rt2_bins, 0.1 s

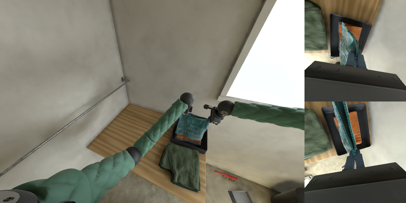R 728 -334 1118, 36 9 -93, 91 -23 33, 7. L 772 -166 1117, 31 -15 -94, 91 -23 34, 6. Base. Head 9 37. Camera 151 5 1704, 78 12 -61, 15 -99 -1

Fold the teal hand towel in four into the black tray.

0 135 126 123 128 128 128 237 135 126 124 128 128 127 245 128 128 128 128 128
